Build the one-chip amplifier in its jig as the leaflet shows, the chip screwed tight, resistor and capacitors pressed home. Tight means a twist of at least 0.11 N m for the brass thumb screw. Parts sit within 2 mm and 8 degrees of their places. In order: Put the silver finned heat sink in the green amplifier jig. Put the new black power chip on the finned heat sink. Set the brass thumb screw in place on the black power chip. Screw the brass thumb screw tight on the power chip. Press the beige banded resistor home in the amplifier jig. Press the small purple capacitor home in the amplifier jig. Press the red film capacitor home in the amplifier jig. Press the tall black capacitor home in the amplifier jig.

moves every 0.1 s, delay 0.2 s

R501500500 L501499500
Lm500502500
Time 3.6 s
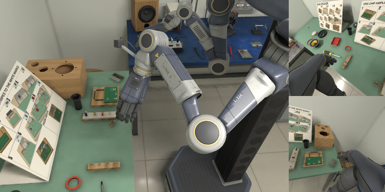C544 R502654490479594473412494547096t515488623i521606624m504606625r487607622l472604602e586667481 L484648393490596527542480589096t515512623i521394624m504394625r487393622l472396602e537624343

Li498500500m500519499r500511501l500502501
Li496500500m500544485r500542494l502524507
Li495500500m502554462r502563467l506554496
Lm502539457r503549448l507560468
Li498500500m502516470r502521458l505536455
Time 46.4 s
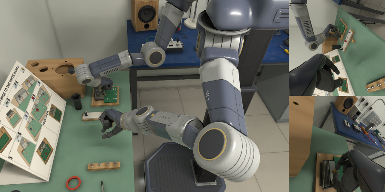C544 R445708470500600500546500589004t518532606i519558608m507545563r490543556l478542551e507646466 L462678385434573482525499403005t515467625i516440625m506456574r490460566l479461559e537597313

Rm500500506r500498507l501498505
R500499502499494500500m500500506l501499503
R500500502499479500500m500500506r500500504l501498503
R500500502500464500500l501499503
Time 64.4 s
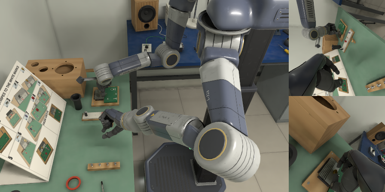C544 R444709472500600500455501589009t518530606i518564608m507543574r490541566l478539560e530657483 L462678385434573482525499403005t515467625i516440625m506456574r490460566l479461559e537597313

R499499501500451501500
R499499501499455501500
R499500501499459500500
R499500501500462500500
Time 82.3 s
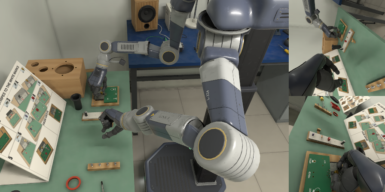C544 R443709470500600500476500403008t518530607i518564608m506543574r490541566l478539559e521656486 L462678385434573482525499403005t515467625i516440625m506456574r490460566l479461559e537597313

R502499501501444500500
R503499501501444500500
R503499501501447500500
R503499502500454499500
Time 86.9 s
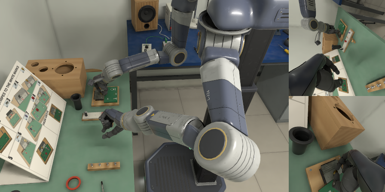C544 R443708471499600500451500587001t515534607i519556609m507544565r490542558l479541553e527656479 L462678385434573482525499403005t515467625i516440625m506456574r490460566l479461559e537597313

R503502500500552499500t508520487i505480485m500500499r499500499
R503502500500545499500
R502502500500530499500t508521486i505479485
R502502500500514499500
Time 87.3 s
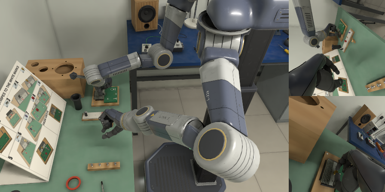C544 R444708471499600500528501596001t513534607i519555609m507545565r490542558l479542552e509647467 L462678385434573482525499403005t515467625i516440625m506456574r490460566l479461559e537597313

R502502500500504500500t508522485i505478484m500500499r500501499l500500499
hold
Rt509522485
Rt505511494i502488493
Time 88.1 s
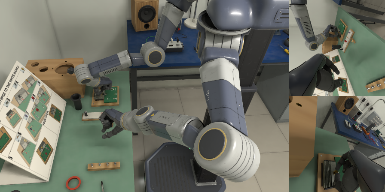C544 R444709471500600500545500589001t513534606i519556608m507545564r490542557l478542552e506645466 L462678385434573482525499403005t515467625i516440625m506456574r490460566l479461559e537597313

Rt501495500i499508499m500499503r500500502l500500501
Rt503499500m500499505r500499504
Ri499503500m500499507l501498504
Rt502501500m500500506r500500504l501499503
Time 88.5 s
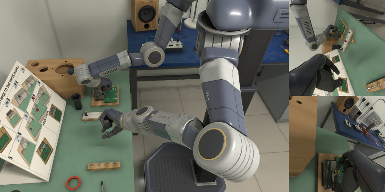C544 R444709471500600500546500589010t514528607i518564608m507544567r490542560l478541553e506645466 L462678385434573482525499403005t515467625i516440625m506456574r490460566l479461559e537597313

Rt502501500
Rm500500502r500500502l500500502
Rr500500502
Rl500500502
R501496501500499500500r500499501
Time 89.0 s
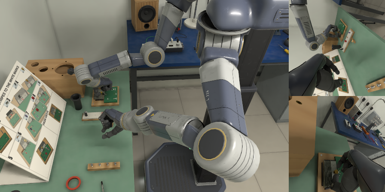C544 R444709471500600500546500589009t517530607i518564608m507543573r490541564l478540557e506645466 L462678385434573482525499403005t515467625i516440625m506456574r490460566l479461559e537597313

R501490501500497499500r500499501l501500501
R501485503499493499500
R501482506499489498500
R501481512501482496500l500499501 L500502509501497499500
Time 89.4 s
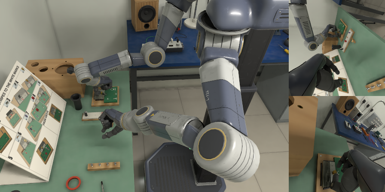C544 R444705471501600499541500591008t518530607i518564608m507543574r490540566l479540559e508646466 L462678385434573482525499403005t515467625i516440625m506456574r490460566l479461559e537597313

R501480519502475495500 L498506520503491496500
R502479528502469493500 L497509530506484493500e463520513
R502480535503463492500 L496511536507478491500
R502480539504460492500 L495512540508474489500
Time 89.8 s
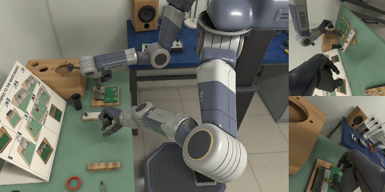C544 R445696479508600503506497600008t518530607i518564608m507543574r490540566l478539559e514651472 L461680392441577478537502407005t515467625i516440625m506456574r490460566l479461559e528602316

R504480540504458491500 L496513542510472488500
R504479540504458491500 L496514543512471488500
R504480539504458491500 L496515542513471490500e491556548
R504482535505457493500 L496515542513471492500e499553552
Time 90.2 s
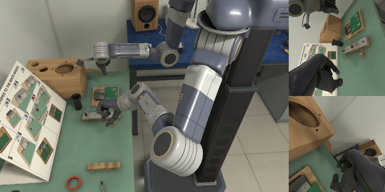C544 R446688496515598516447495584008t518530607i518564608m507543574r490540566l478539560e527657484 L460687409467590472572505431005t515467625i516440626m506456574r490460566l479461559e516624331

R505484531506457494500 L496515543514470494500e506549556
R505487524508458497500 L496516540515471495500e511540555
R505492516509458501500 L496517536515473497500e512530549
R505496509509457503500 L498518527513476498500e510521539
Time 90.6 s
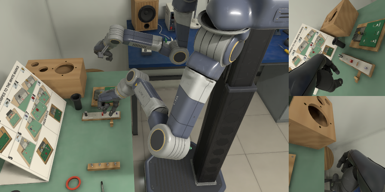C544 R447681510509594533406496535008t518530607i518564608m507543574r490540566l478539560e541658491 L458694428489598482595506470005t515467625i516440626m506456574r490460566l479461559e518645355

R505498504509457504500 L499518518510481499500
R505500501509458505500e530494510 L498517509508486500500
R505501501508459506500e524493517 L499516503506490501500
R504500502508460506500e517493524 L499513501504493501500
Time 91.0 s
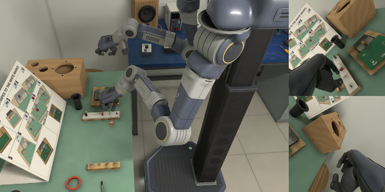C544 R448679513479589541405491472008t518530607i518564608m507543574r490540566l478539560e556656494 L458703437495600495600505500005t515467625i516440626m506456574r490460566l479461559e521651368

R504500504508461506500e508494527 L500511500502496501500
R503500504508462505500e497498520 L501508500
R502500503507464505500e486503509 L501504500
R502500501506465505500
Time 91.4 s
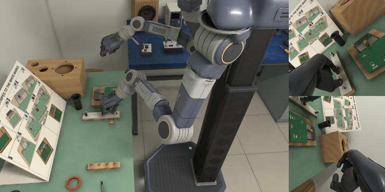C544 R448679515450581531437491423008t518530607i518564608m507543574r490540566l478539560e560654504 L458708438495600499600505507005t515467625i516440625m506456574r490460566l479461559e523652370

R503500501506466505500e482500520
R503500502507467505500 Lt501500499
R501498505507471505500
R500498503504483503500
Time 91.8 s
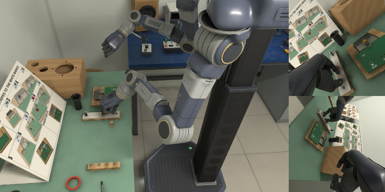C544 R448679514434575508484497401008t518530607i518564608m507543574r490540566l478539560e554653514 L458708438495600499600505507005t515468625i516440626m506456574r490460566l479461559e523652370

hold
hold
R501499498500500500500
R501499499
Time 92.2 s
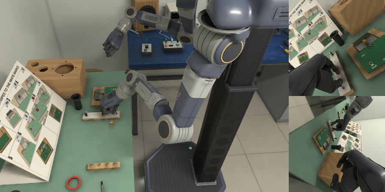C544 R448679515432573500499500400008t518530607i518564608m507543574r490540566l478539560e552651522 L458708438495600499600506507005t515467624i516440626m506456574r490460566l479461559e523652370

Lt500500501
L500500499
hold
hold
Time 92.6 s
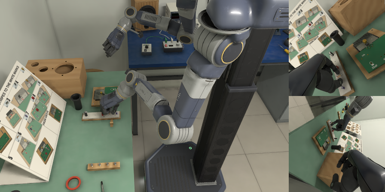C544 R448679515432573500500500400008t518530607i518564608m507543574r490540566l478539560e552650522 L458708438494600499600506507005t515467625i516440626m506456574r490460566l479461559e523652370

hold
L500501498500499500500
L499501497
hold
Lt499499499
hold
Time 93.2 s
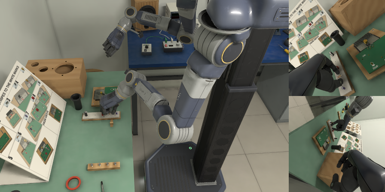C544 R448679515432573500499500400008t518530607i518564608m507543574r490540566l478539560e552650522 L457708437495600499600505508005t516468625i516440626m506456574r490460566l479461559e523652370

hold
L501500499t499496500i500504500
Li500505500
Lt500496500i501505500
Lt500495500i501506500
Li501505500
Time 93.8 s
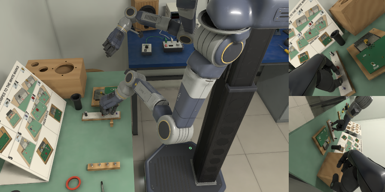C544 R448679515432573500499500400008t518530607i518564608m507543574r490540566l478539560e552650522 L457708437495600499600505508000t515465624i516443626m506456574r490460566l479461559e523652370

Lt500495500
Lt500496499i500506498
Lt501493497i501509497m500500497r500500497l500500498
Ll501500497
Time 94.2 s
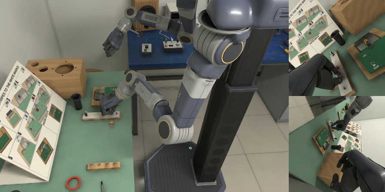C544 R448679515432573500499500400008t518530607i518564608m507543574r490540566l478539560e552650522 L457708437495600499600505508000t515462625i517446626m506456574r490460566l479461559e523652370

Lt501490497i502509497m500500497r500500497
Lm500500497r500500497l501499497
Lm500500497r500500497
hold
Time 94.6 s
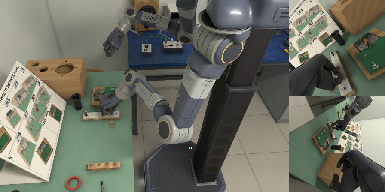C544 R448679515432573500499500400008t518530607i518564608m507543574r490540566l478539560e552650522 L457708437495600499600505508000t515462624i517447626m506456571r490460563l479461556e523652370

L501499500m500500497r500499497l500500498
L501494500
L500488500i501510497m500500497l500499498
L500484503
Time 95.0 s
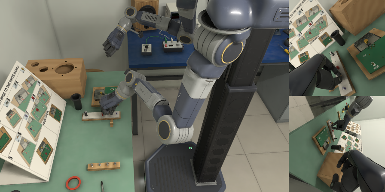C544 R448679515432573500499500400008t518530607i518564608m507543574r490540566l478539560e552650522 L457708437495600498600505508000t515462625i517447626m506456567r490460559l479460554e523652370

L500483508m500499498r499499499
L498486517
L497491528
L496496537e467489526
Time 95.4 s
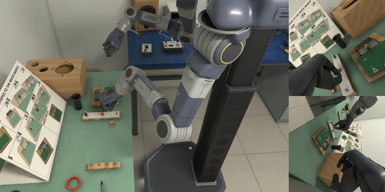C544 R448679515432573500499500400008t518530607i518564608m507543574r490540566l478539560e552650522 L457701440495600498600506508000t515462625i517448626m506455564r490459558l479459552e519651372

L495499540501500500500e467487531
L496503535e476488529
L498507527
L499510516
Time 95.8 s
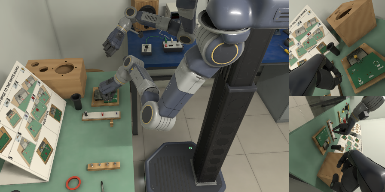C544 R447679515432573500499500400008t518530607i518564608m507543574r490540566l478539560e552650522 L454700456495600499600505508000t515462625i517448626m506455564r490458558l479459552e506646384

L500511506
L501507501
hold
hold
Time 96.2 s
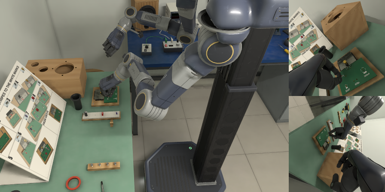C544 R448679515432573500499500400008t518530607i518564608m507543574r490540566l478539560e552650522 L454705462495600499600505508000t515462625i517448626m506455564r490458558l479459552e505645389

hold
L500499499501494500500
L500499499501489500500
L500501499501490500500
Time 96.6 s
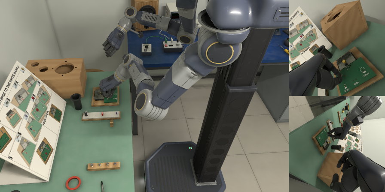C544 R448679515432573500499500400008t518530607i518564608m507543574r490540566l478539560e552650522 L454705462495600500599505512000t515462625i517448626m506455564r490458558l479459552e505645390

L501502499501494500500t503491497i501508497r500499500
L501503499
L501504499
L501504499
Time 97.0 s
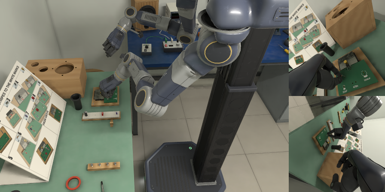C544 R448679515432573500499500400008t518530607i518564608m507543574r490540566l478539560e552650522 L453706462495600500598505522000t515462625i517447626m506455564r490458558l479459552e505645392

L501504499
hold
hold
L500500499
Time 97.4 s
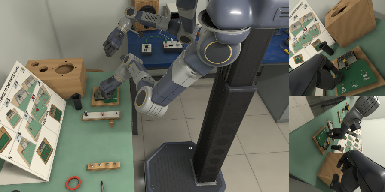C544 R448679515432573500499500400008t518530607i518564608m507543574r490540566l478539560e552650522 L454707462495600500598505521000t515462624i517447626m506455564r490458558l479459552e505645393

L500498499
hold
hold
Lt502493498i501506498
